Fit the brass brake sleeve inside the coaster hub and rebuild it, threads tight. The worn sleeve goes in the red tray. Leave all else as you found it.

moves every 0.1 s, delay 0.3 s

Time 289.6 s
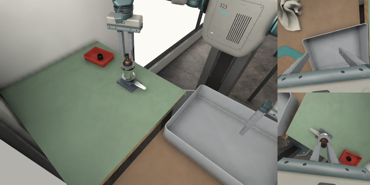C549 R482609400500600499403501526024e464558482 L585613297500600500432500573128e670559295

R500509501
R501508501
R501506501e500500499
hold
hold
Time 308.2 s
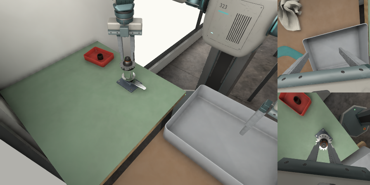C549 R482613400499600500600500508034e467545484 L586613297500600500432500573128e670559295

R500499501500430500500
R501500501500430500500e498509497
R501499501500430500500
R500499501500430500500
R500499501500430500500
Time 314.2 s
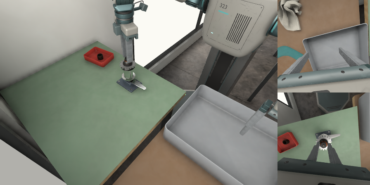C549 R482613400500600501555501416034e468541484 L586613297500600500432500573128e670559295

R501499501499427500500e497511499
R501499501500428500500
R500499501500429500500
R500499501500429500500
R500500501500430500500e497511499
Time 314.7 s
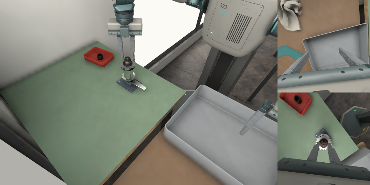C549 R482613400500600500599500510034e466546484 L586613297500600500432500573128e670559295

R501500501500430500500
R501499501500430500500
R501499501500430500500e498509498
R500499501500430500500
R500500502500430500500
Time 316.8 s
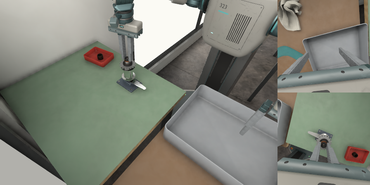C549 R482613400500600499416500554024e464555483 L586613297500600500432500573128e670559295

R501500501500571500500
R501500501500571500500e502491498
R501500501500571500500
R501500501500570500500
R501499501500570500500e502491498
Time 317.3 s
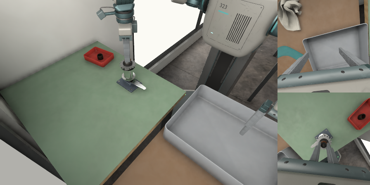C549 R482613400499600500504500600024e465552484 L586613297500600500432500573128e670559295

R501499501500570500500
R501499501500571500500
R501499501500571500500e503490499
R501499501500571500500
R501499501500570500500
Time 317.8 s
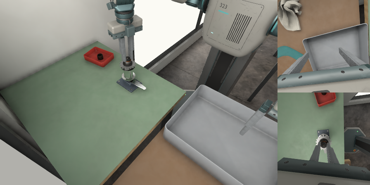C549 R482613400499600500589500546024e466547484 L586613297500600500432500573128e670558295

R501499501500570500500e503490499
R501499501500570500500
R501499501500571500500
R501499501500572500500e504488499
R501499501500574500500
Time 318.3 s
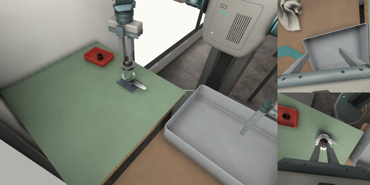C549 R482613400500600501584500446024e467543484 L586613297500600500432500573128e670559295

R501499501500574500500
R501499501500574500500e505486498
R500499501500575500500
R500499501500563500500
R500499501500538500500
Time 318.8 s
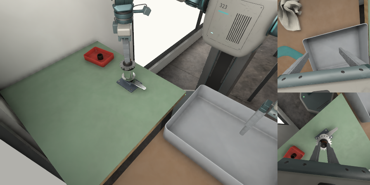C549 R482613400501600500492500400024e469538484 L586613297500600500432500573128e670559295

R500499502500517500500
hold
hold
hold
R501499501500509500500
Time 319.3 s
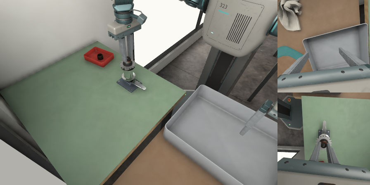C549 R482613400501600500426500433024e470534484 L586613297500600500432500573128e670558295

R501499501500515500500
R501499501500515500500
hold
hold
hold
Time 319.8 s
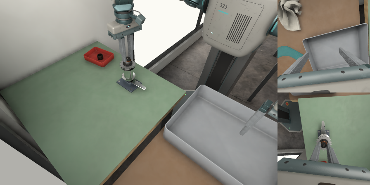C549 R482613400501600499419500441024e471533484 L586613297500600500432500573128e670558295

R500499502501500500515
hold
hold
hold
R501498501500499500540
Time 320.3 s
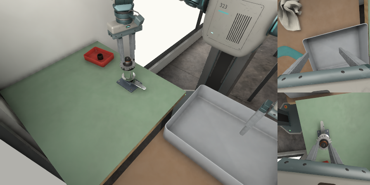C549 R482613400501600500416500445039e471533484 L586613297500600500432500573128e670558295

R501487501500493500540
R501474501499485500531
R501460501499479500500
R500453501500477500500e507485501
R500455501500477500500e507485499
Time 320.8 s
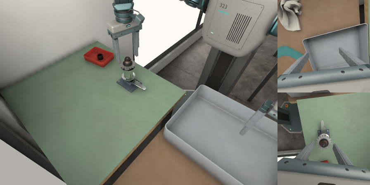C549 R482613400501600500418501443079e471533484 L586613297500600500432500573128e670558295

R500462501500478500500
R501476501500484500500
hold
hold
hold
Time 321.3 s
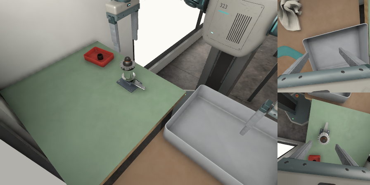C549 R482594400501600500443500418100e473527485 L586613297500600500432500573128e670558295

hold
hold
hold
hold
hold
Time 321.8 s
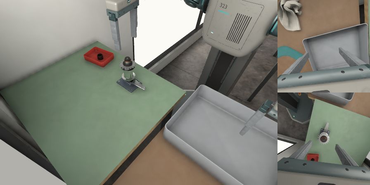C549 R482592400501600500446500416100e474526485 L586613297500600500432500573128e670558295

hold
hold
hold
hold
hold
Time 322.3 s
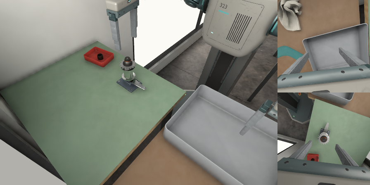C549 R482592400501600500446500416100e474526485 L586613297500600500432500573128e670558295

done
